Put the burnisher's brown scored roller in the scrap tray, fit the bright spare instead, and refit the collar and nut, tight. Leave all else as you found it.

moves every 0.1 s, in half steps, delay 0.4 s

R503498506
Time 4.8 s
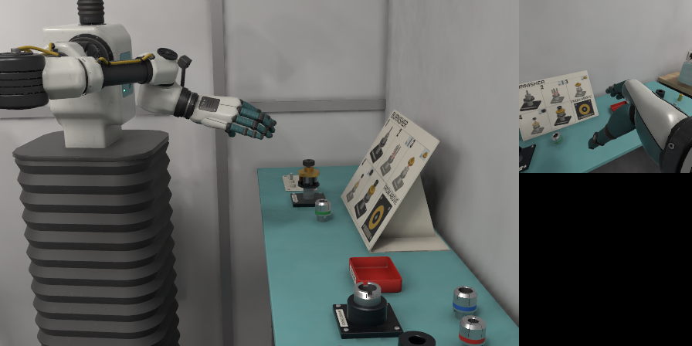C515 R494569597559565547577473442096t515488623i521606624m504606625r487607622l472604602e394532531

hold
Ri501500500r500489501l500498501
Ri502500500m501500500r500458494l502476507
Ri502500500m502500500r502437467l506446496
Rr503449447l507439468
Rr502477457l505461455
Rl501489465
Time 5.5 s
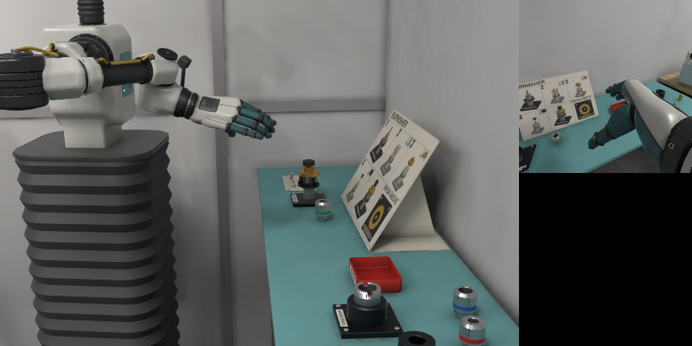C515 R494569597559565547577473442096t515488623i522605624m504606625r487590622l472598605e394532531

Rr500500496l500501484
Rr500500498l500501494
Rr500501495l501500497 B499500503
Rr500501496 B498500510
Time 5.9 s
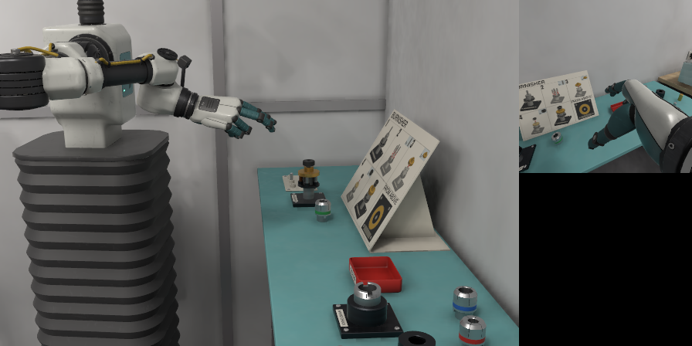C515 R494569597559565547577473442096t515488623i523606624m506606625r490540571l479538566e394532531

Rr500500498 B496501519
Rr500500499 B493501529
B491501539
B489501548
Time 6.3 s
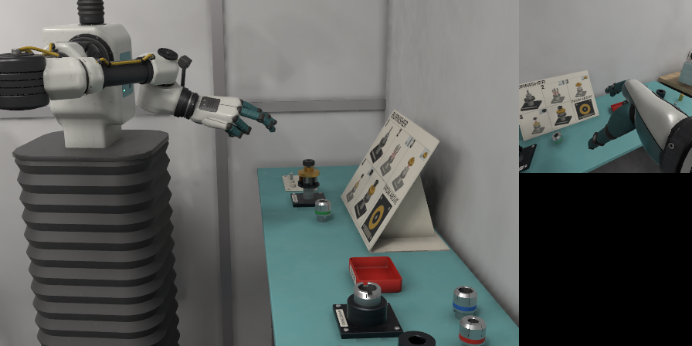C515 R494569598559565548577473443096t515488623i523606624m506606625r490540567l479539560e395532531

B488502556
B486502563
B484501568
B483501573
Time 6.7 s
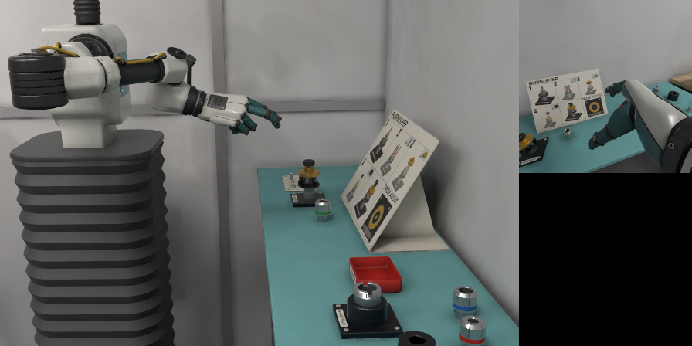C515 R497569610553565554583473452096t515488623i523606624m506606625r490540566l479539560e405532533

B483502578
B482502580
B481501581
B481501582
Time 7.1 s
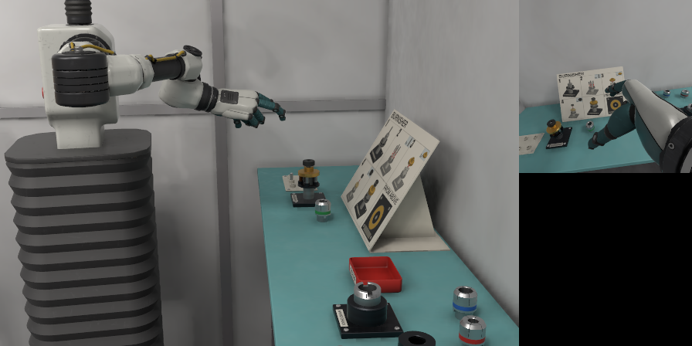C515 R499569632541565564591473469096t515488623i523606624m506606625r490540566l479539560e424532538

B482502581
B483502577
B483501574
B485501568
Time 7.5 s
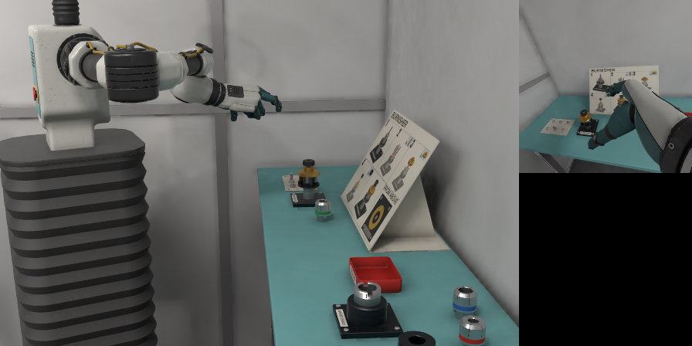C515 R494569659524565572596473492096t515488623i523606624m506606625r490540566l479539560e445532550

B486501563
B488501554
B489502547
B491502539
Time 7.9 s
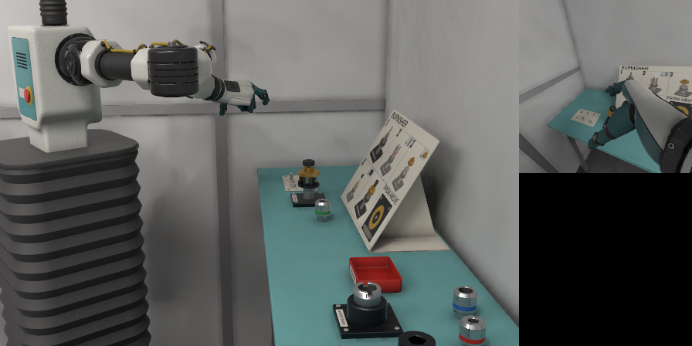C515 R485569682508565575595473514096t515488623i523606624m506606625r490540566l479539560e461532564

B493501530
B496500520
B498500510
hold
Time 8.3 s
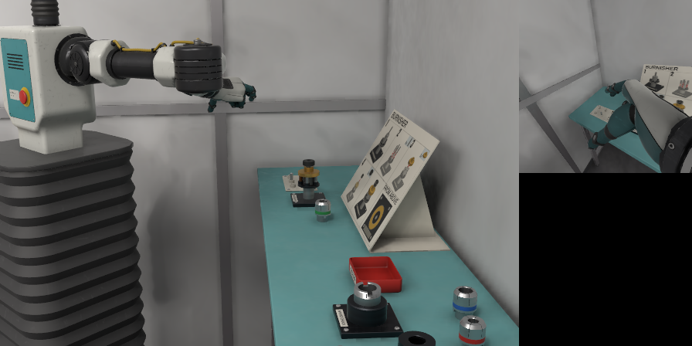C515 R476569695497565576592473527096t515488623i523606624m506606625r490540566l479539560e469532575

R500498506
hold
hold
R504492516507502507500t500508501i500489501m500492500
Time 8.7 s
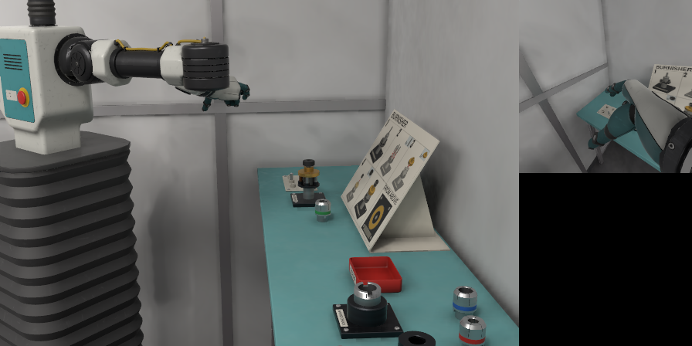C515 R474569698494565576591473531096t515488623i523606624m506606625r490540566l479539560e472532579

R516486526515502519500t500512501i500485501m500488500
R540480537527504532500t500513501i501487500m500488500
R560474540537506545500t500512500i501489500m500488500
R575468539551508557500t500513500i500488500m500488500
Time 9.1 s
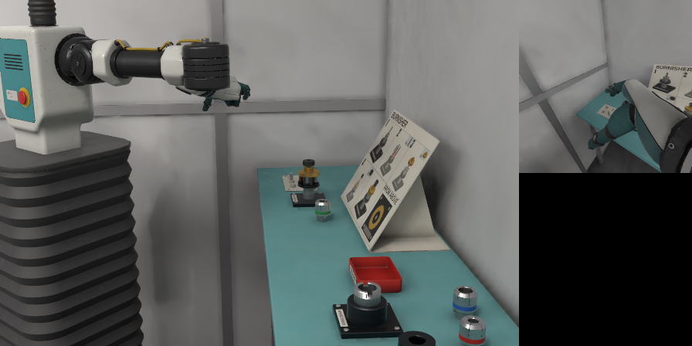C515 R474569699493564576592474530096t515490624i523603625m506604625r490540566l479539560e472533578

R582462535560508567500t500513500i500489500m500488500
R580460526566506570500t500505500i500495500m500495500
R572462518569506570500t500504500i500498500m500495500
R562466508569506567500t500499500m500499500
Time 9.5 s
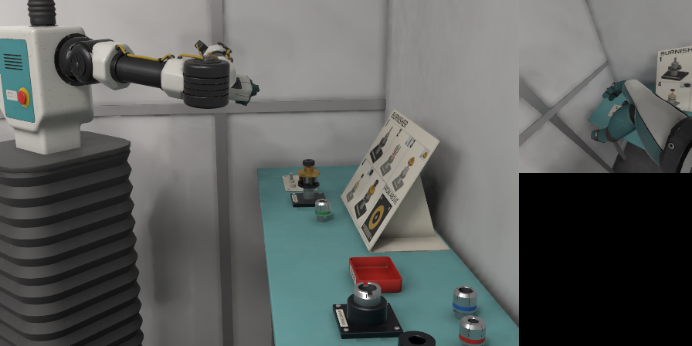C515 R484564706481541589597494523065t515506624i524585625m506588625r490540566l479539560e471543579

R554470502570506569500t500510499i499494499m500494499r500500499l500501499
R548474493569504567500t500502500i500499500m501498500r501500500
R544480489569502567500t501512499i500494500m500493499r500500499l500500499
R544486480570502566500t500497500i500503500m500501500r500500501l500500501
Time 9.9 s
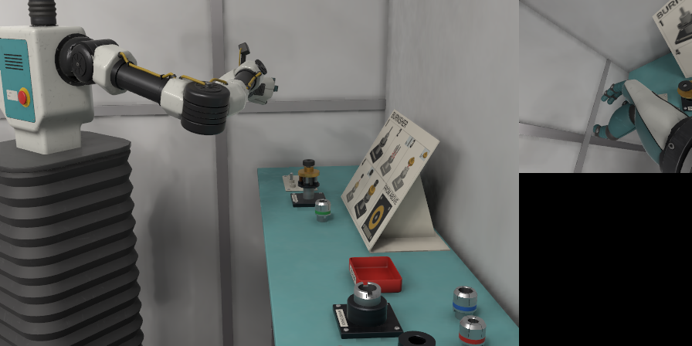C515 R499555709478487597592530525051t515513624i524579625m506580625r490540566l479539560e469558581

R543490476574502565500
R543496470575504562500i500504500
R542500466576504560500
R544508462577504559500
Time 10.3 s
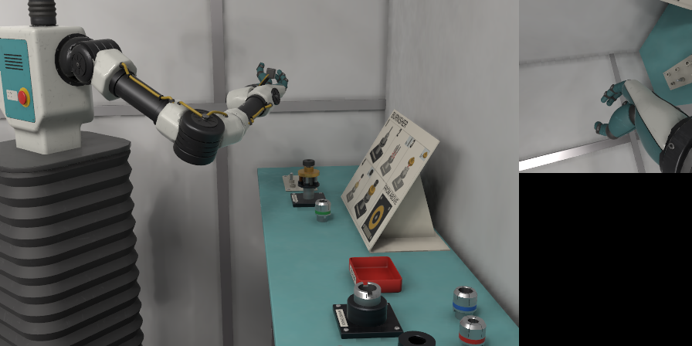C515 R509549706497438579573553544038t516521624i523574625m506575625r490540566l479539559e464575587

R542512460579506555500
R540518457582506552500r500500499
R538522456583508551500
R535524456585510546500
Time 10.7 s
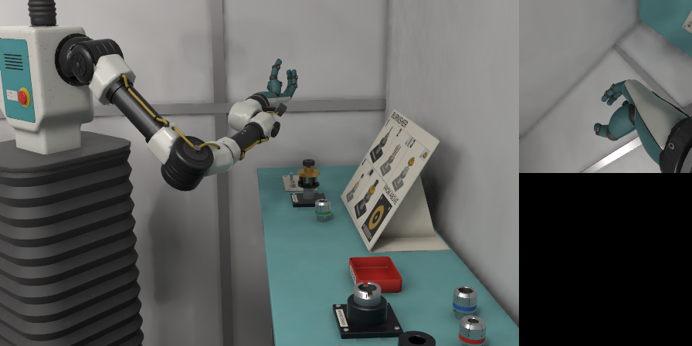C515 R519548698531413539552550570048t515515624i523578625m506578625r490540567l478539560e455591596

R531520457586514542500
R528520460589518537500
R522516462591520532500
R518514469590520528500
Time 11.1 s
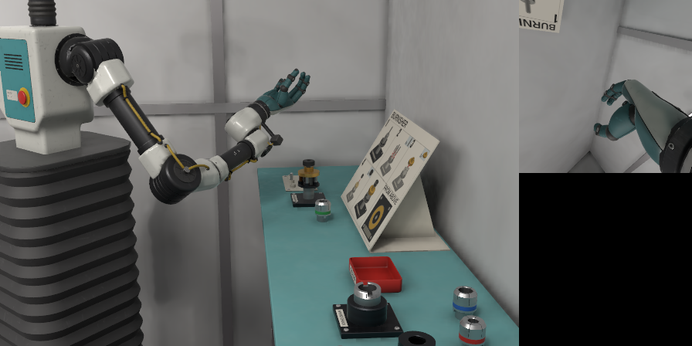C515 R529553687561421489543521588048t515515624i523578625m506578625r490540566l478539560e446602609

R515512472593522525500
R512512478593522525500
R510516485591522524500
R510524493591522524500
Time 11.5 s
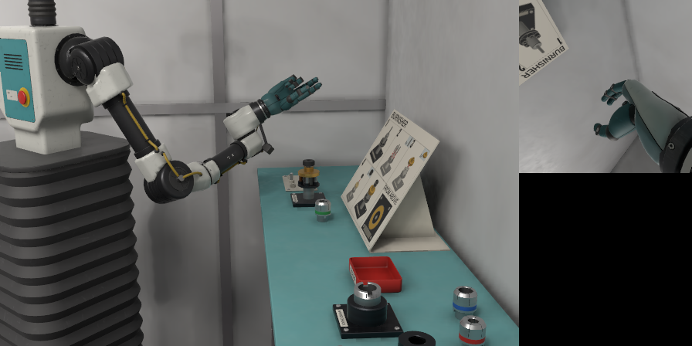C515 R535559678571459443553479582048t515515624i523578625m506578625r490540566l478539560e441607627

R511534500593522523500
R511546509593522525500
R509556519591522527500
R506564527590524531500
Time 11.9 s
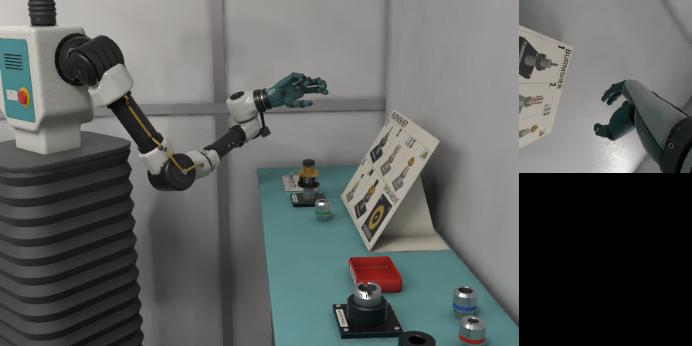C515 R537566673564513424570448549048t515515624i523578625m506578625r490540566l478539560e442604645

R500570535588526532500
R493570542585530535500
R486570546581536536500
R480558546570536536500
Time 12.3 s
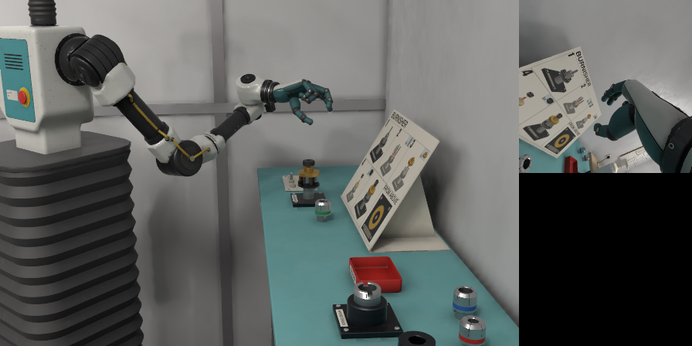C515 R539580677545567441584446503048t515515624i523578625m506578625r490540566l478539560e446598657

R477548543557532534500
R479532533540526528500
R482518522526518519500
R488506511512510510500
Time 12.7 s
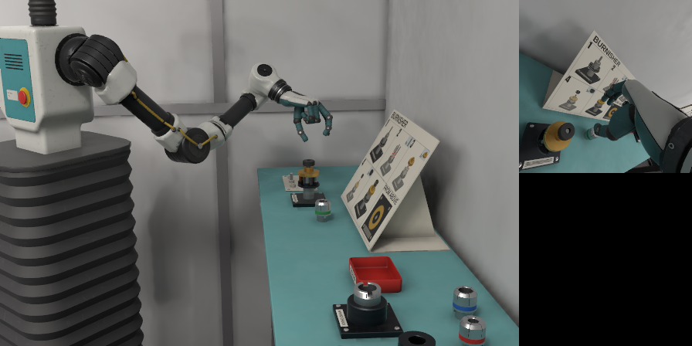C515 R536595687516597480589477461048t515515624i523578625m506578625r490540566l478539560e450591663

hold
hold
hold
hold
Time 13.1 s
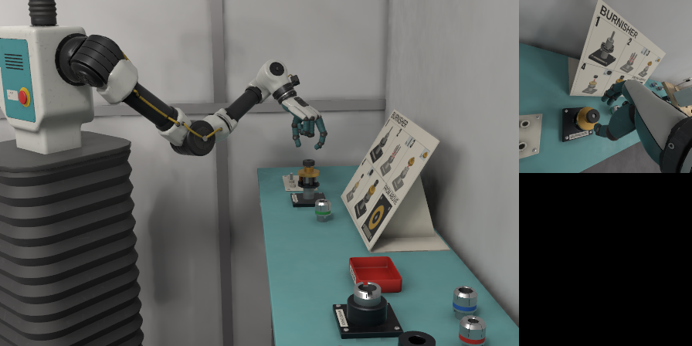C515 R533601693500600500585499447048t515515624i523578625m506578625r490540566l478539560e453588664

hold
hold
R494494500
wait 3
R499508499501500499500
R499522496
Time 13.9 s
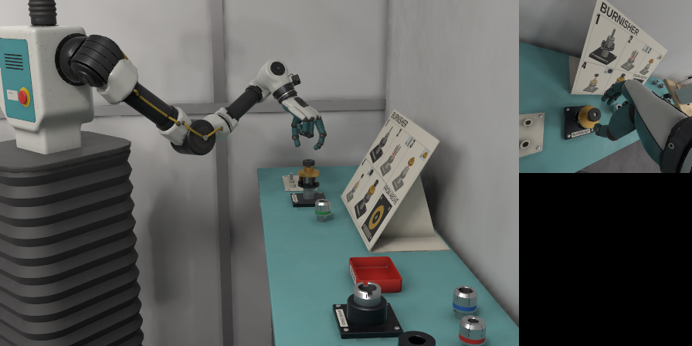C515 R532600693500600500584500446048t515515624i523578625m506578625r490540566l478539560e453588665

R500534492
R502536493
R500534494
R499528496
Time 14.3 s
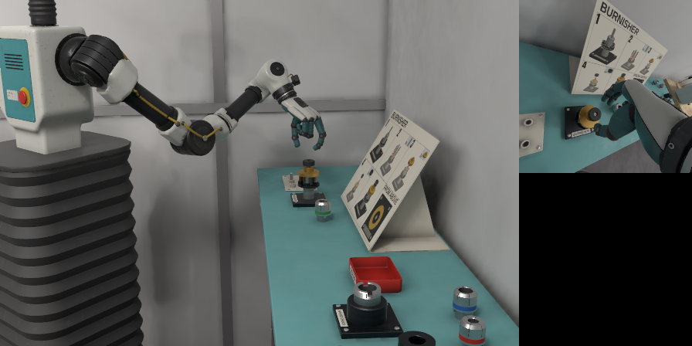C515 R532603693500600500584500446048t515515624i523578625m506578625r490540566l478539560e452589664

R499522499
R497520500
hold
hold
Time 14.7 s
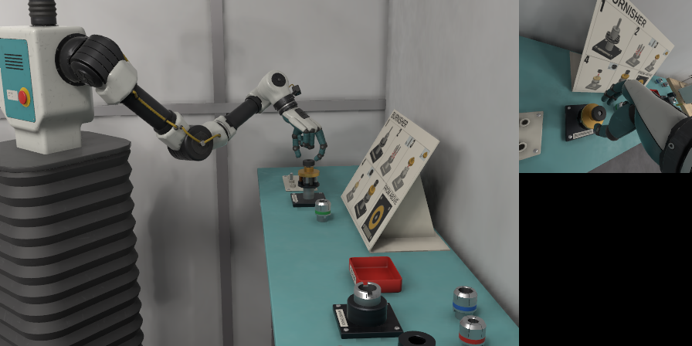C515 R533610692500600500584500446048t515515624i523578625m506578625r490540566l478539560e451591661

R497496500
hold
hold
Rt500512500i500488500m500489500
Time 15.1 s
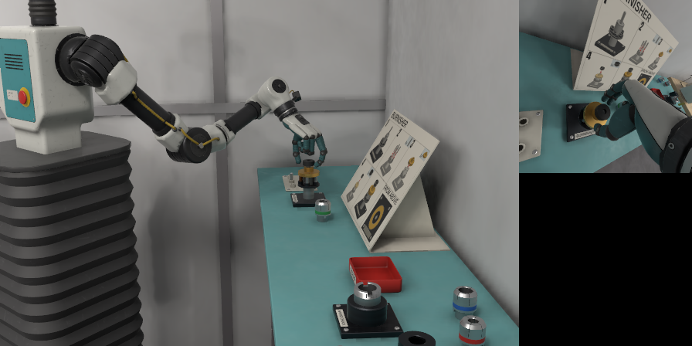C515 R533613692500600500584500446048t515515624i523578625m506578625r490540566l478539560e450592661

hold
Rt500511500i500488500m500489500
Rt500503500i500498500m500496500
Rt500506499i499496499m500497499l500500499
Rt502524492i498488496m500489495r500500498l500500498
Rt504539483i498480493m499482492r500500497l501500497
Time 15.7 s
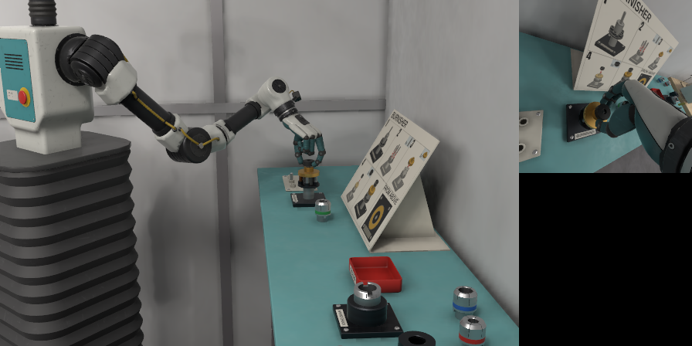C515 R533613692500600500584500446029t515525624i524568626m506569625r490540566l478539560e450592661

Rt505541480i498478492m499480491r500500497
Rt505542480i497476491m499478490r500500497l501501497
Rr500500497
Rr500500497l500500498
Rt504539481i496477492m501480491r500500497l500500498
Rt504538482i496478492m501481492l500500498
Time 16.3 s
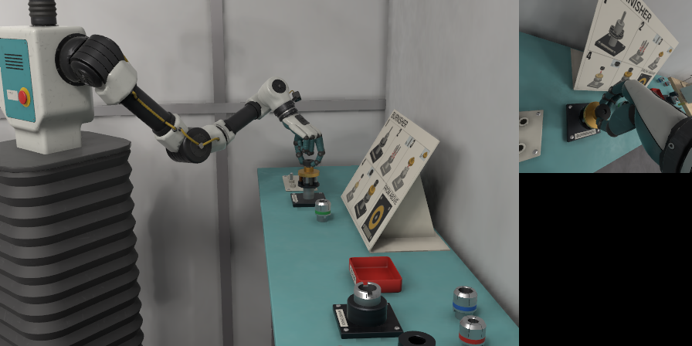C515 R533613692500600500584500446024t516528624i525567625m505567625r490540563l479540557e450592661

Rt504536484i496480493m501483493r500501497l500501498
Rt503534485l500501498
Rt503533486i497480493l500501498
R496496498500496500500m500483493r499501499
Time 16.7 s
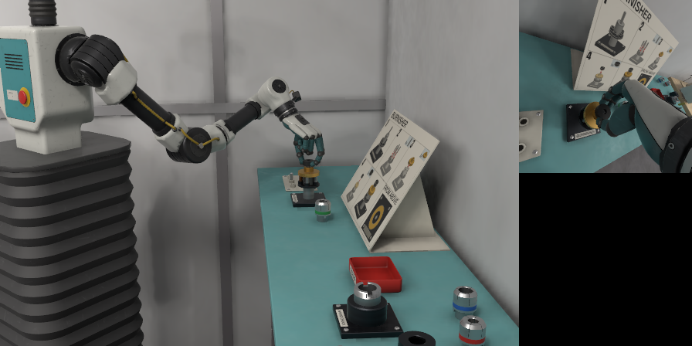C515 R533613692500600500584500446024t515527624i525567625m505567625r490540559l479540554e450592661

R496496498500490500500i498481494
R497496500500478500500t503533487r500501499
R497496500500466500500
R496496498500446500500
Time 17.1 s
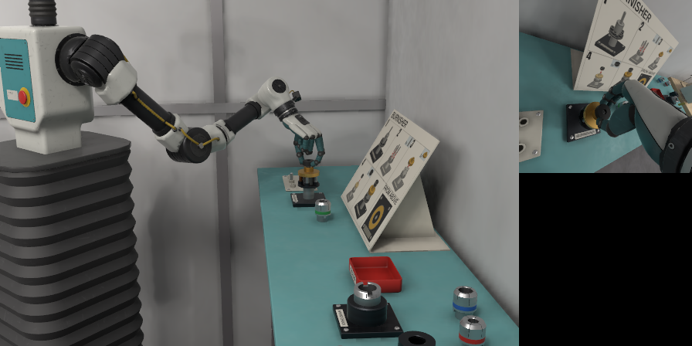C515 R533613692500600500584500446025t515527624i523567625m505567625r490541557l478541552e450592661

R496496498500426500500t503531488i497482494m501485494r500501500
R496496498500406500500
R496496498501390499500
R497496500501382499500t502530488
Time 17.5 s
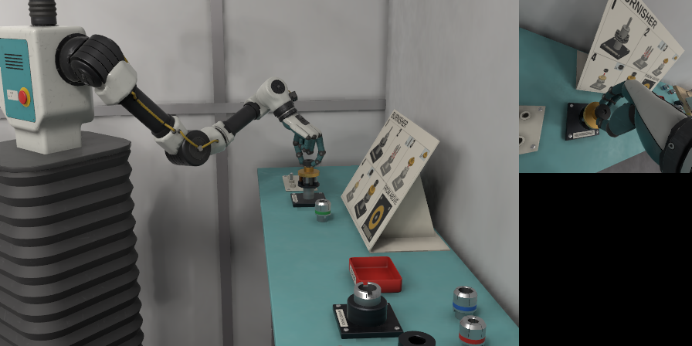C515 R533613692500600500592500462025t515527624i524567625m505567625r490542556l478541551e450595656

R497496500500376500500i497483494
R497496500500376500500t502529489m499485494
R497496500501380501500
R496496498501382501500t503530489
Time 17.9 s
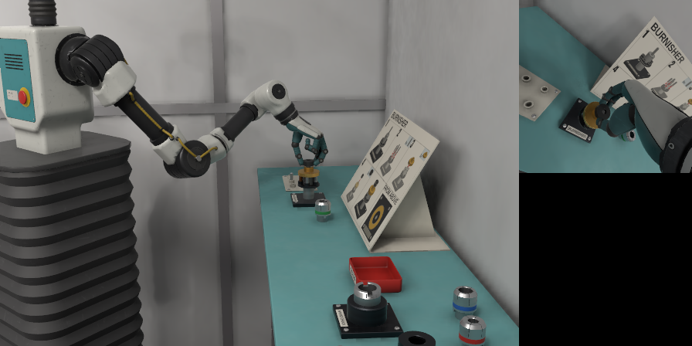C515 R533613692500600500597500525025t515527624i525567625m506567625r490543556l478541551e453599638

R499496499501386501500t504531488
R499496499501392501500
R499496499501396501500
R499496499500402500500t503532487i497482494m500484493
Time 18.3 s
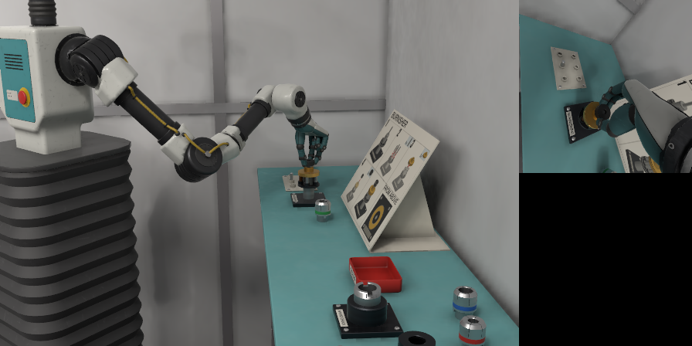C515 R533613692500600499548500588025t514527624i524566625m505567625r490543556l478541551e464590625

R499496499500414500500
R497496500500434500500t503533486i497481493
R496496498500462500500t503534486i497480493m500483493
hold
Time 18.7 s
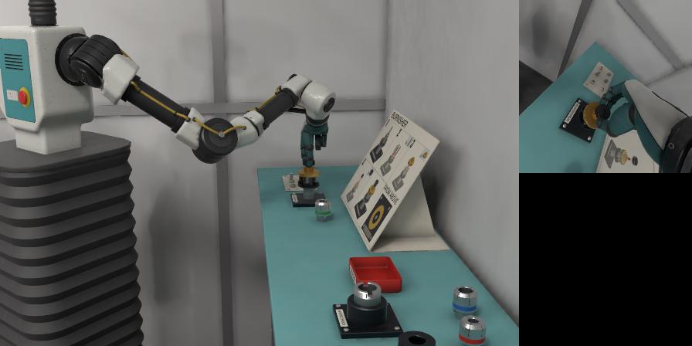C515 R533613692500600500479500598025t515527624i524567625m505567625r490543556l478541551e473578637

R496496498
hold
Rt502529489i496483494m500486494
R496496498500502500500t501513497i498493498m500494498
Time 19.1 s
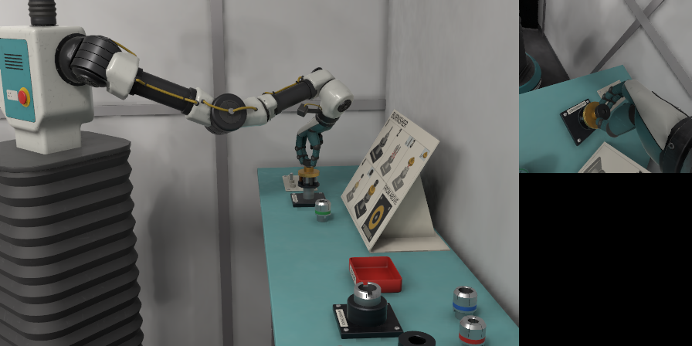C515 R534613692501600501444500583024t516527624i525567625m505567625r490543556l478541551e476568646

R496496498500508500500t500499500i500501500m500501500
R497496500500530500500t500497500i501503500m500503500
R497496500500556500500t501496500i501504500m500504500
R496496498500574500500t501493500i500507500m500507500r500499502l500499501
R493496498501588501500t500494500i499507500m500504500r500498506l501498505
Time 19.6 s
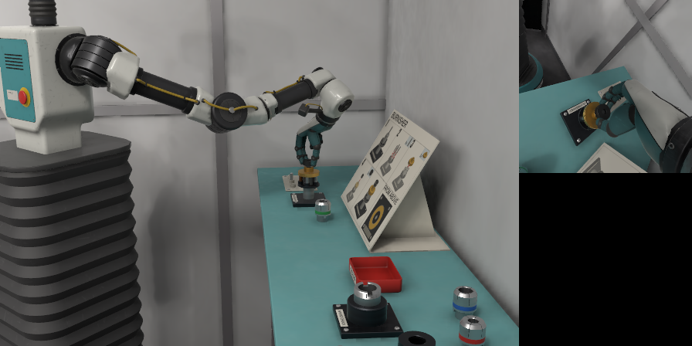C515 R533613692500600501445500584027t515526624i524568625m506568625r490543556l478541551e475569646

R493496498501598501500t499497500i499503500m501502500r500499505l500499504
R493496501501606501500i499499500r500499503l500499503
R494496503503608500500t500501500r500500502l500500502
R496496504501614499500
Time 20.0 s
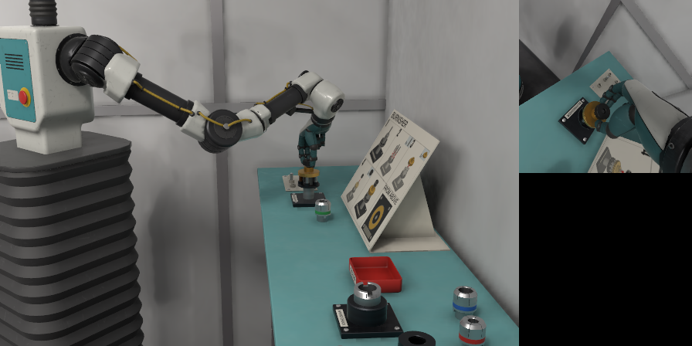C515 R534613691500600500487500599040t516519624i525575625m506574625r490542558l478540553e471581632

R497498503500618500500r500500502
R497496503500622500500r500500502l500500502
R497498503500624500500
R496498501499624501500r500500502
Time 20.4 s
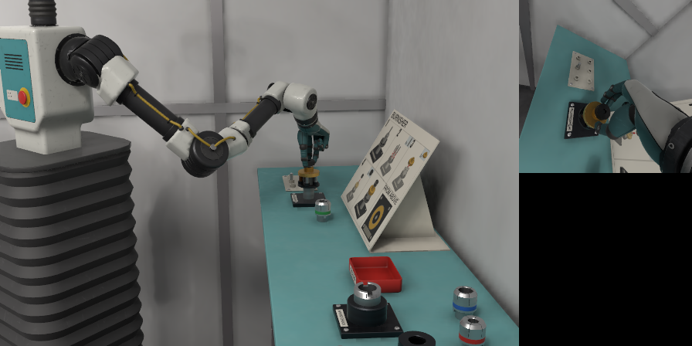C515 R533613691500600501556499583040t515519624i524574625m507574625r490541562l478540557e462593625

R496498501499624501500l501500501
R497496503497624503500r500499501
R497496503497624503500
R497496503497620503500
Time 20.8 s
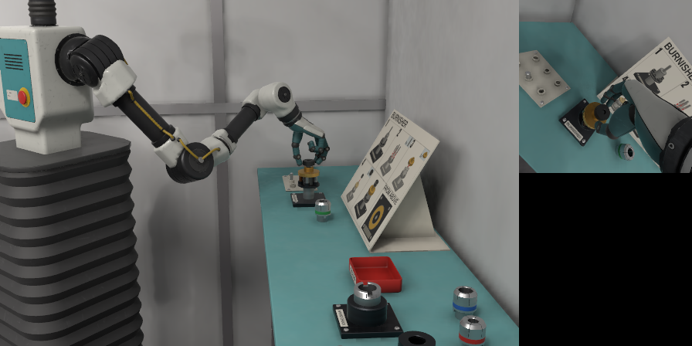C515 R533613692500600502599499515039t515519624i524574625m507574625r490541565l478540558e451599643

R496496501499614501500
R497494500497604500500
R497494500497592500500
R496494498499570501500
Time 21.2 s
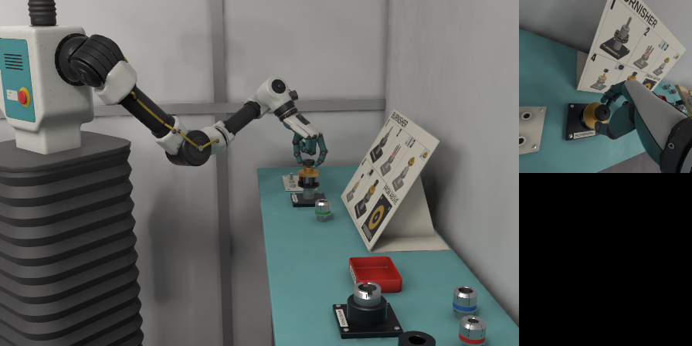C515 R533613692500600502578501438039t515519624i524574625m507574625r490540566l479540559e451590662

R496494498500540500500
hold
R496496498500502500500
hold
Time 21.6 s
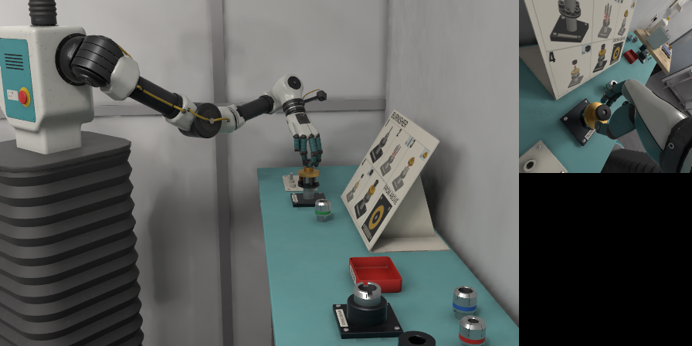C515 R533613692501600500528500404039t515519624i524574625m507574625r490540566l479540559e458574673

Rt500503500i500496500m500497500
R497496500500498500500t500504500i500495500m500495500
R497496500500496500500t500504500i500495500
R497496500500492500500t500504500i500496500m500496500
R496496498500486500500t500503500i500498500
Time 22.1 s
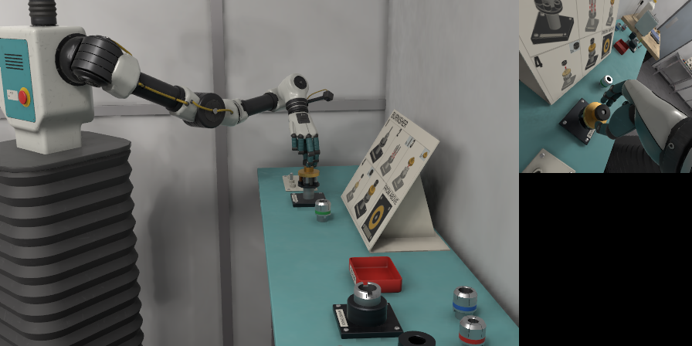C515 R533613692500600500521500402038t515520624i524573625m507574625r490540566l479540559e459571674

R496496501500462500500t501511497i499494498m500495498
R496496501500432500500t502527491i498486496m499488495r500500497l500500498
R494496500500406500500t503534487i498482494m499484493
R496496498501390499500t502529489i498483495m499485494r500500497l501500497
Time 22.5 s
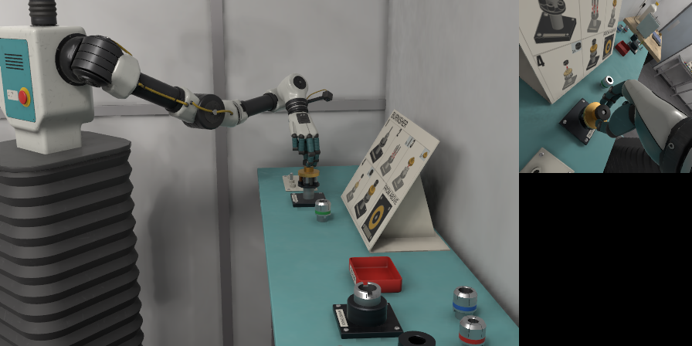C515 R533612692500600500526500404030t515524624i524569626m507569625r490540566l479540559e459573674

R497496497500382497500i498483495r500500497
R497496497500380497500t501525492i498485496m500487496l501500498
R497496497499378499500t500521494i498488497m501490497r500500497l500500498
R497496497500378500500t499516496i498491498m501492498r500500497l500500498
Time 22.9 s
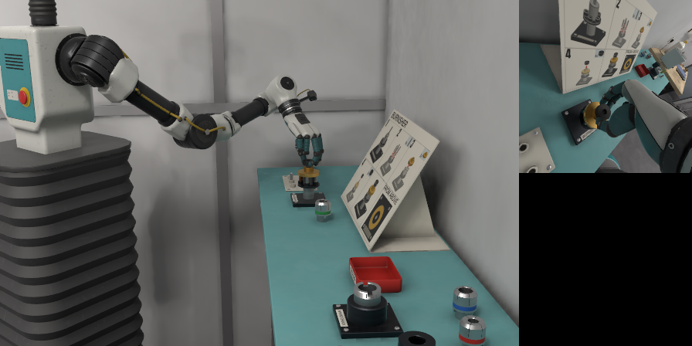C515 R533613692500600501574501433025t516527624i524567625m506567624r491540563l479540557e452589664

R497496497500378500500t498511497i498493498m500495498l500500498
R496496498500380500500t498508498i499495499m500496499r499501498l500501498
R496496498500380500500t498505499i499496499m500498499
R497498497500378500500t497504499l500501499
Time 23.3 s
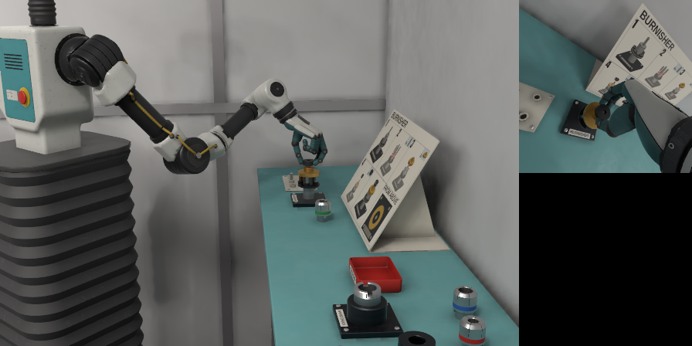C515 R533612692500600500600500508026t516526624i524567625m506567625r491540560l479540554e451598646

R497498497501380501500t498506499i499495499m500496499r500501499l500501499
R499496499501386501500t498508498i499494498
R499496499501390501500t499513497i499491498m500493498r500501499
R500496497501394501500i499492498r500501499
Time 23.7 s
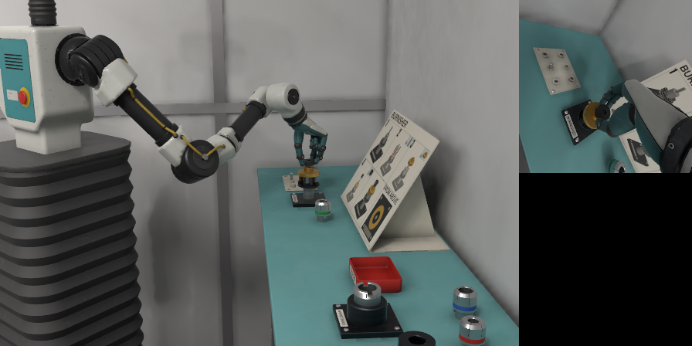C515 R533612692501600499563500578027t516525624i524568626m506568625r490540558l479541552e460594627

R500496497501400501500t500514496i499491498m500492497l500500499
R499496499501410501500t499513497m500493498r500502499
R499496499500424503500t499511497i499492498
R497496500499452501500m500494498
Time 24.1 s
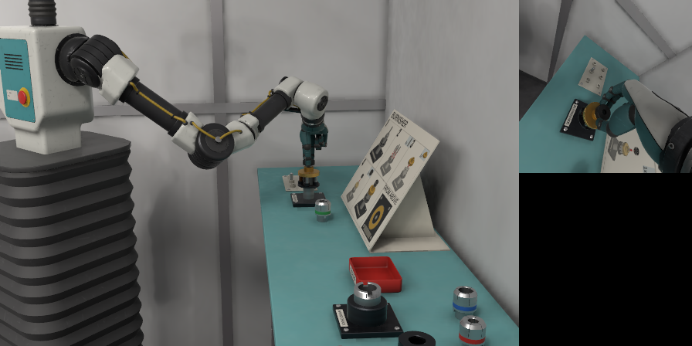C515 R533612692501600500493500600026t515526624i524567625m506568625r490542557l478542552e470583631

R496496498499478501500t498510498i499492498
R496496498t497510498
hold
hold
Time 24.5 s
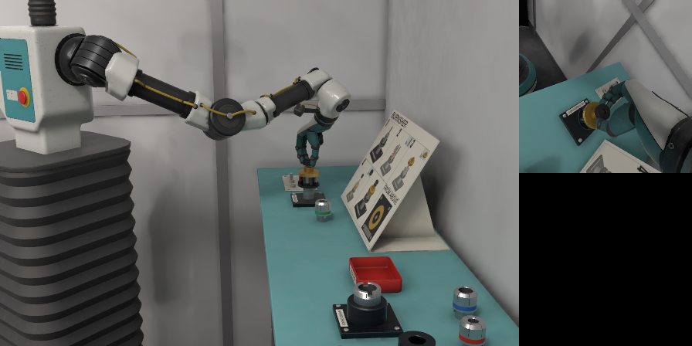C515 R533612692501600501445500584026t516526624i524567625m506567625r490543556l478541551e476569646

R496496498499504501500t499505499i499496499m500497499
R496496498499512501500t500501500i500499500m500499500
R499498499500536500500t500498500i500502500m500502500
R497498497500560500500t500496500i500504500m500504500
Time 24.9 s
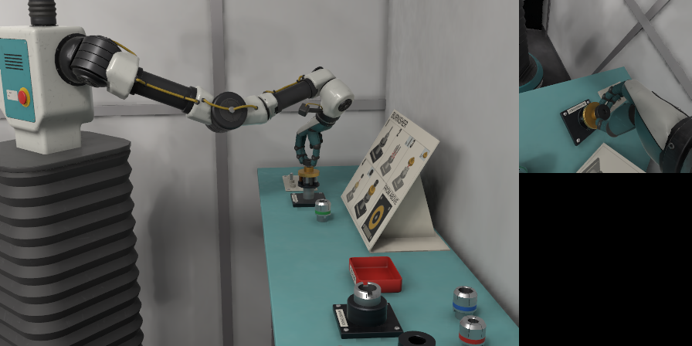C515 R533612692501600501443500582026t516526624i525567625m506567625r490543556l478541551e476568647

R494498497500578503500t500495500i499506500m500506500r500499502l500499501
R493496498500592503500t500496500i499505500m500505500r500498504l500499503
R493494501501602501500i499503500r500496505l501498506
R493494501503608500500m500501500r500498506
